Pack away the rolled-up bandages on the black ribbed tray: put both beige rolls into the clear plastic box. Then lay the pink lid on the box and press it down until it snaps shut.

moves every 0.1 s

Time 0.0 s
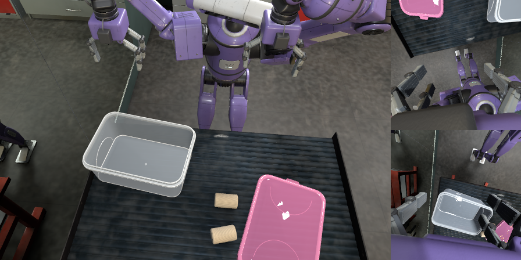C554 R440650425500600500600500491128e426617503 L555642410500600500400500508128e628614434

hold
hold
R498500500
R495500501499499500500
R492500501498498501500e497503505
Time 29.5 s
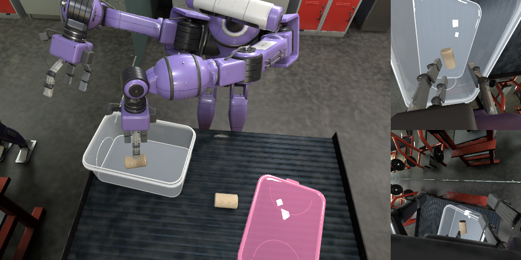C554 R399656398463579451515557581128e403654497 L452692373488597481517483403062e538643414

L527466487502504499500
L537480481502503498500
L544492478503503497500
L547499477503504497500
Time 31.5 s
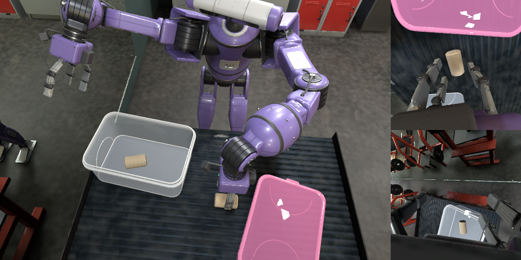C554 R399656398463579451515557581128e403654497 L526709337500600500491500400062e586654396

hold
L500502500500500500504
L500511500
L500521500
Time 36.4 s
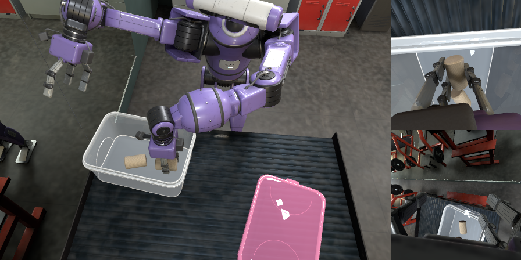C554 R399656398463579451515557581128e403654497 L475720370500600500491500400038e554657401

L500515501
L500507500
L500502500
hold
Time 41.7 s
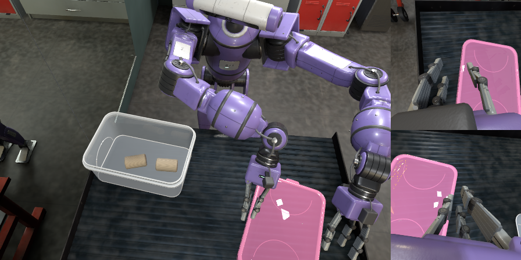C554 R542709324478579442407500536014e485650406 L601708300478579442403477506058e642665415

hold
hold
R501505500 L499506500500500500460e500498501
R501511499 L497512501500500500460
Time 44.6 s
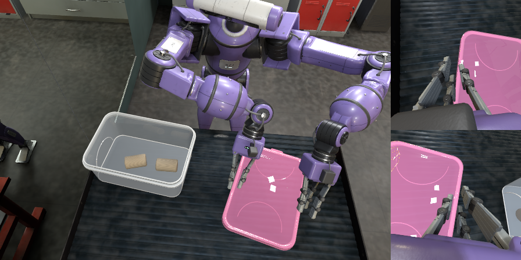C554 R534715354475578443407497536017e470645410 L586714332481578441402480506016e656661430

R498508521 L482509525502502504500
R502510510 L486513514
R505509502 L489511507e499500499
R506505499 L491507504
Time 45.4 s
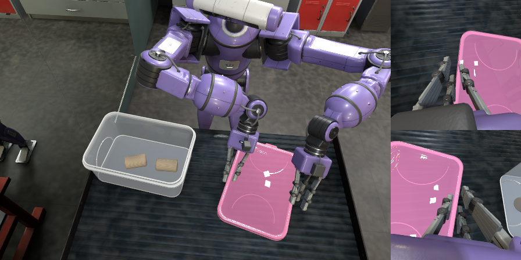C554 R532720360475579443407497537017e468646411 L584719338479579442402480507016e657661432

R500499501499500496540 L498500500
R493497504499501496540 L504499498
R491487504499502497540 L507494498
R493477503499503496540 L506489498501499501500
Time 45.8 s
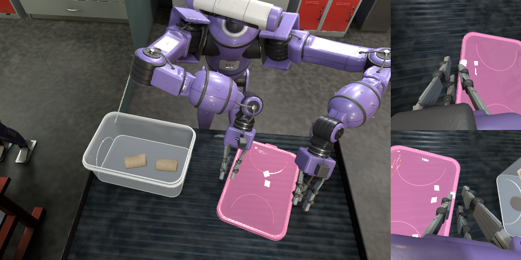C554 R529716362477579443407501538027e464645412 L586718337477579443403477507014e658661433

R497474498499508489540 L504483499
R499479493500513483535 L503480500501497500500
R501488488501516480500 L502481504502493499500
R503496485501517479500e489506502 L500485510504489498500
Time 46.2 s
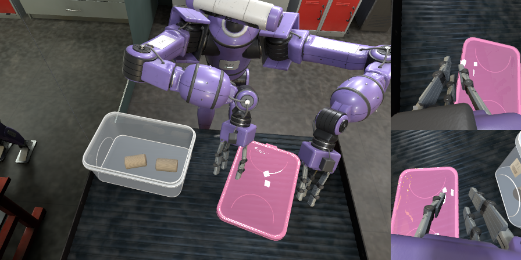C554 R529709358487584447420523556058e458644415 L587710339482580443402478499014e658658433

R503500483501518478500 L500492516504486497500
R503500483501518478500 L499496520504485497500
R503501484502518479500 L499500522504485498500
R503500484502517479500 L500500522504486498500
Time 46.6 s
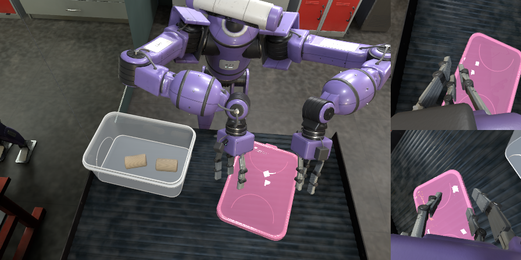C554 R530709352499587450445541573070e453649415 L587708346496583445404481479014e656656432

R503500484504517480500 L500501522504485497500
R503500484506518481500 L499500522504485497500
R504500483507519481500 L499501522504485497500e489493490
R504500483507518481500 L500501522503485497500
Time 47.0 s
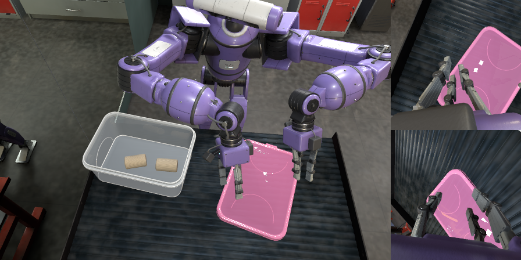C554 R532709345512589456482545587070e451654414 L587708356511586450410487458014e653654429

R503500484507518482500e499508498 L499500522503485496500
R503500484508518482500 L499500523502485496500
R503500484508518482500 L499501522501485496500
R503500484508519482500 L499501522501485496500
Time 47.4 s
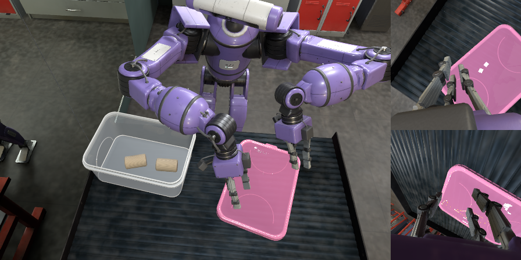C554 R533708337527588462523532592070e451659413 L587708367528586457424493436014e649652425

R503499484510519483500 L499501522501485496500
R503499484512518483500 L500501523500485495500
R503500484513517484500 L500501522500485495500e484493488
R503500483513517485500 L499500522500485495500e483489489
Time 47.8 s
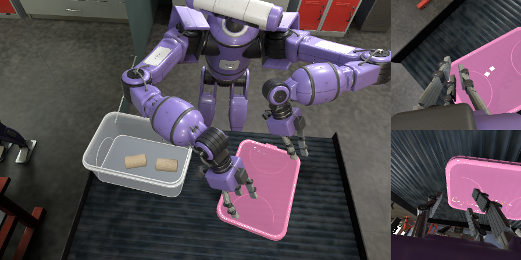C554 R535708329540586470553505585070e453664411 L587708377542583465440497420014e643651420

R504500484514518485500 L499499522500485495500e481487490
R503500484515518485500 L499500522500486495500e483486492
R503500484515517486500 L499501520500487496500e484485494
R503499485513516486500 L500500516500489497500e486485497
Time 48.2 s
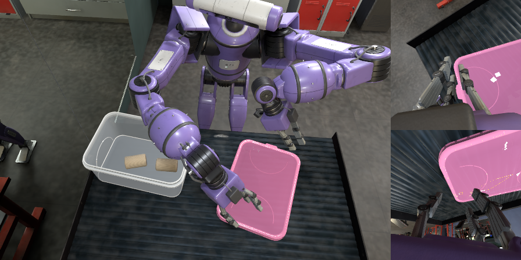C554 R536708322552582477571474565070e459668408 L586709386554580474457499410014e635645416

R503500488510513489500 L500500512500492498500e489489498
R502500491508510492500 L500500509500494498500e492493498
R501498495 L500500505e495495499
R500502499501502499500
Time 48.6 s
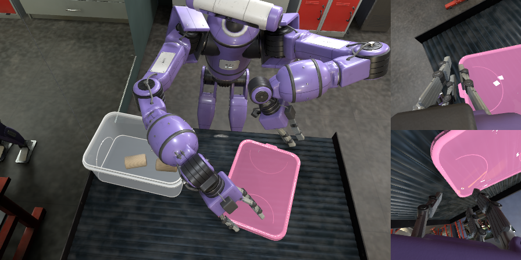C554 R537708319557579478575460553070e462671407 L586709389558579477464500407014e632641416

hold
hold
R500509501 L499509499e497497499
R501517502 L499517498e493495498
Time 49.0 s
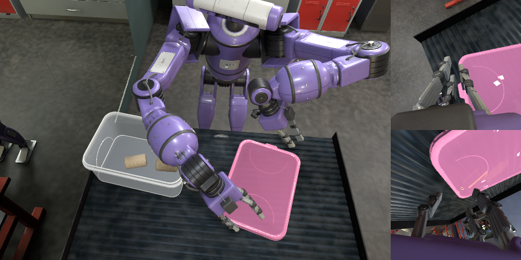C554 R537711320557579478575460553070e462671407 L586711389558579478464500407014e631640415

R501522503 L498521497e491495497
R500520503 L498520497e492495497
R500516503 L499516498e493500496
R501510503 L499511498e497504496
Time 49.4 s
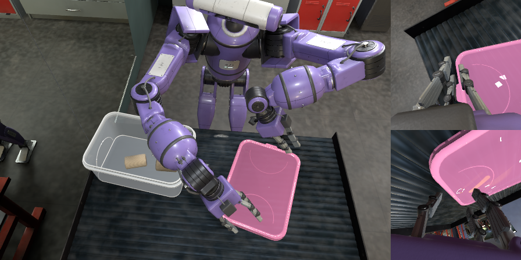C554 R537718321557579478575460553070e459676407 L585719388558578478464500407014e627639414

R502507504 L499507497e498503497
R502503505 L498502494
R502499506 L497500493
R502500506 L497500493
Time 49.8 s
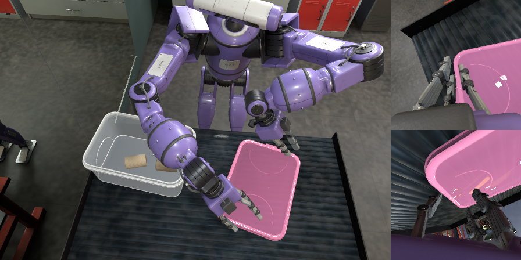C554 R538720322557579477575461553070e458676408 L585720386558579478464501407015e626640413

R503500505
hold
R505500504
hold
R505499504 L498499496
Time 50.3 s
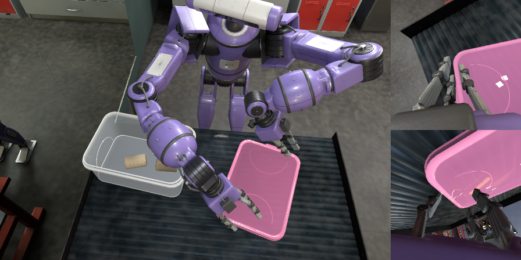C554 R537719323557579476576462553071e457676408 L585720386558578479463502407016e626640412

R505494506 L498493494
R504486508502500499500 L497486493
R500476510502503499500e492484504 L497475492497503502500
R495469512502505498500e486480508 L497467490497506502500
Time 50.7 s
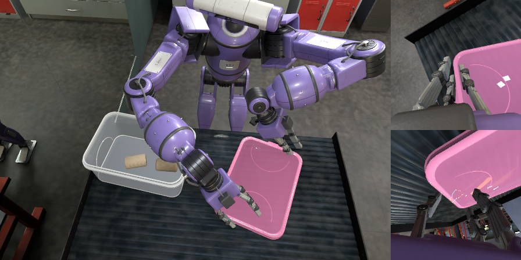C554 R535712324555579473578463550072e454672409 L585713384558578477460503408017e627638414

R490463515502508498500 L496461488497509502500
R486460517502510498500 L496458486497511502500
R484460519502511498500 L495457484496512502500e510485517
R482460520502512498500 L494457483496513502500e508486516
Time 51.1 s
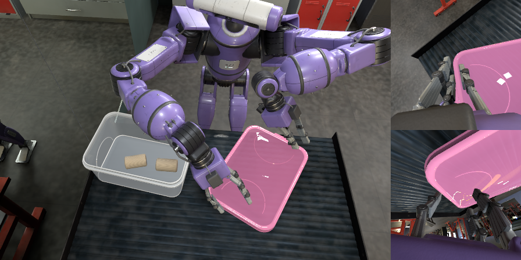C554 R525695329550579463585463537072e444662416 L585696380553578468445503417017e632632421

R479462522502513498500 L490460483497514502500e506488513
R476466523502514497500 L485464484497514502500e502489510
R472472524502514497500 L479470484496514502500
R468479525503513497500 L473476484497514503500
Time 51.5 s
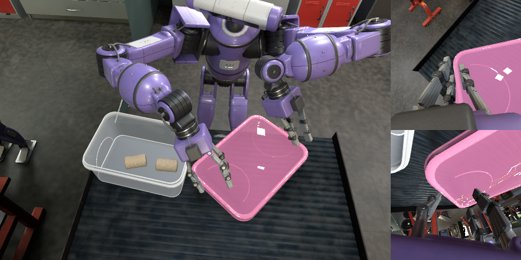C554 R511682338541578453591463517072e433653427 L580683374545578457428503431017e633628425

R464486526502513497500e472489532 L466483485497514503500
R461493527502513497500e471491536 L461491487497514503500
R460497528502513497500 L457495488497514503500
R460500528502512497500 L456497489498514503500
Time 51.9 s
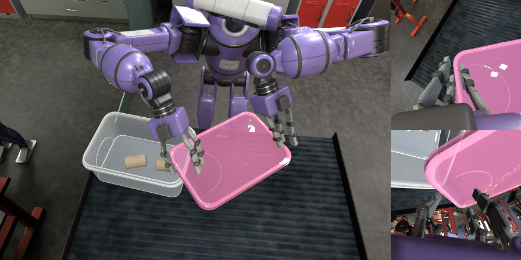C554 R490679348531578445592462498072e420649443 L566680369536578448415503447017e627626422

R462500527501512497500 L455497489498514503500
R462500527501513497500 L454497488498514503500
R463500527501513497500 L452498489498514503500e477496491
R464500527501512496500 L451498490498514504500
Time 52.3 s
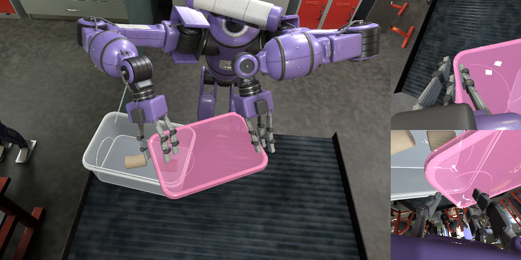C554 R470679359519577439590461479072e410650461 L549680364525577441406504465017e617625417

R464500527501512496500 L450497490498514504500
R465500526501513497500 L449497491499514504500
R466501525501513497500 L448498491499514504500
R467501525500512497500 L447498492499514504500e472501491
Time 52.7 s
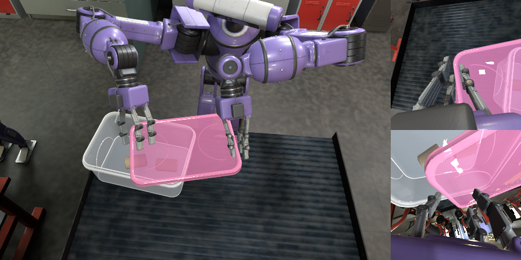C554 R452680371507577437584461462072e405651478 L530680360513577437401504485017e606626412

R467501524500512496500 L446498493499514503500e470500492
R468502524500512496500 L445498494499513503500e470502492
R468502523500512497500 L444499495500513504500e469505492
R469503522500512497500 L444500495500513504500
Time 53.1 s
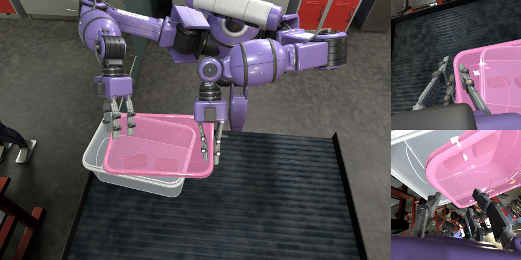C554 R435681382496577436574460447072e403652494 L509680356501577436400505504017e593626409

R471502521499512497500e500506529 L444500497500513504500
R473502520499511497500 L447500498500512503500
R480502515499508497500 L455500500500510503500
R487501509499505497500 L465499502500508504500
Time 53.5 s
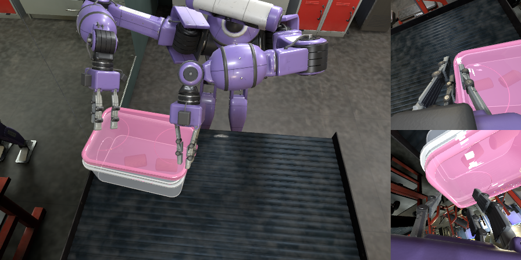C554 R422682390487577437565459436072e404654506 L491680354492576436402506519017e580630407

R497500503499503497500 L479500504
L489499505
hold
hold
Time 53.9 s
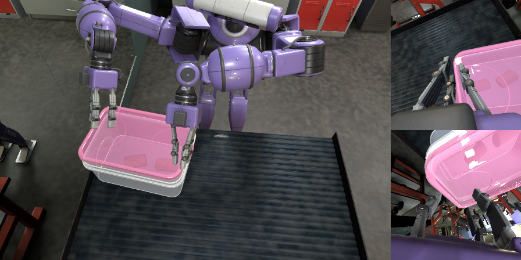C554 R420682391486577438563459434072e404654508 L489680353490576436402505521017e578630407

R505503498 L492503507
R505507499499498497500 L492506509502500503500
R506509499 L492508509
R506509497 L493508506
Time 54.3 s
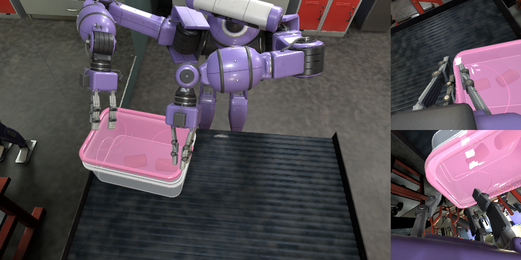C554 R420685392487577438564459435072e404654510 L489683354491576436402505521017e578631406

R508506494 L494506503501500503500
R510502492 L496502500
R511500491 L497500500
R511500491 L497500500
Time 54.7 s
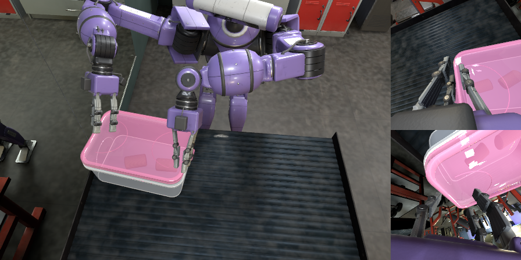C554 R421687390486577438564459435072e404653508 L490685353491576436402506520017e578632406

R509500493499499498500 L495503502503500504500
R507501495501499498500 L493506503504500504500
R507501497501499498500 L493507505504501504500
R507502497501499499500 L492506505504501504500
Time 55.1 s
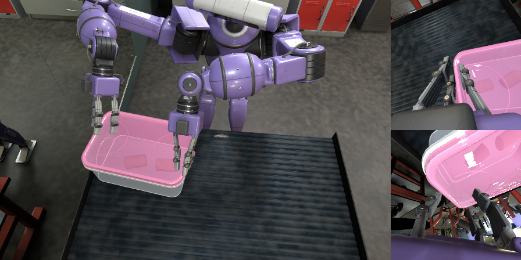C554 R421687389486579440564462434072e404653506 L490688352490578438402504521016e579634405

hold
hold
L493499506
hold
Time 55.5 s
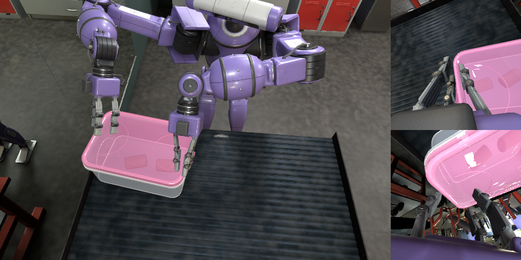C554 R421688389485579441565463434072e404653505 L490688352490579439402504521017e579634404

hold
hold
hold
hold
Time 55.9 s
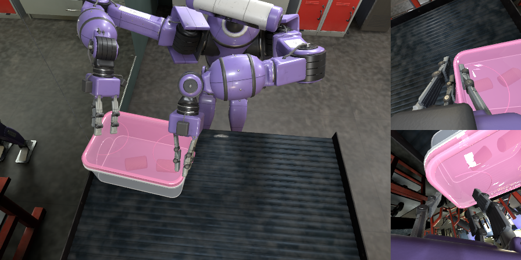C554 R421688389485579441565463434072e404653505 L490688352490579439402504521017e579635404

R498499499 L500498504
R492499500 L507496502
R490496504 L509487500e512493503
R492493508e500503510 L504480500e504489506
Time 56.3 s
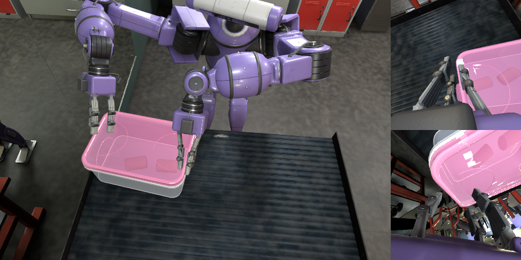C554 R418686390487579440565461435070e404653507 L493684352488579440402501521014e583633405

R492489512 L487478507
R490487515 L471484513
R487485517 L461490517
R487483518 L457496518
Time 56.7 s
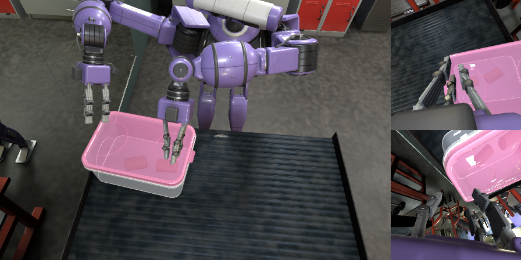C554 R415681396487579440565460435070e405654513 L482679357488579440402500521014e573630407

R488482519 L455499519
R489483518 L455499519
R489485516 L456499520499499501500e458511508
R491487513 L457501519e459519506
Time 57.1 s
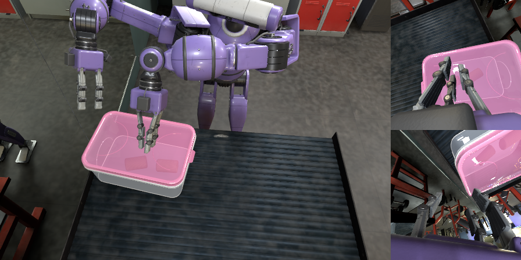C554 R409673405487579440565460435070e406656519 L460678367488579440402500520014e554632411

R494491510 L463507515e465521505
R495494507 L472512511
R497495505 L485515506
R498496504 L496513502
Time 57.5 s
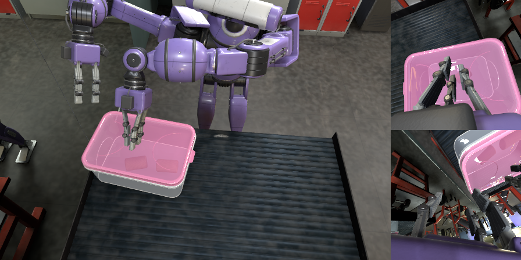C554 R407671408487579440565460435070e407656522 L450683371488579440402500520014e542639414

R499497502 L500508500
hold
L500500500
R499501500
hold
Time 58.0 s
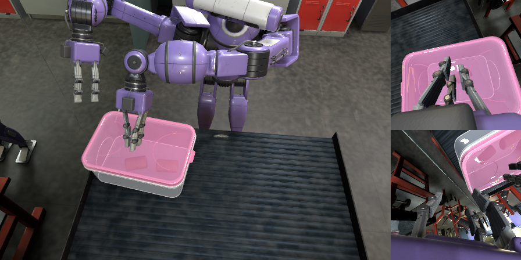C554 R407670408487579440564460435070e407656522 L450684371488579439402500520014e542640413

hold
hold
L501500500
hold
hold
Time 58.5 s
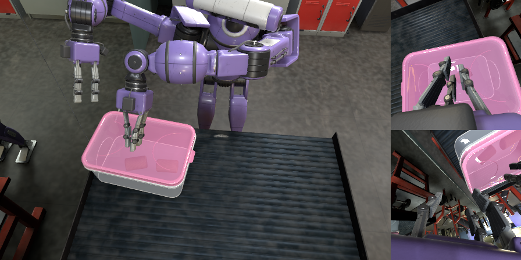C554 R407670408487579440564461435070e407656522 L451684371488579439402500520014e542639413

hold
L500501500
L500504500
L500507500
L500510500
L499513500
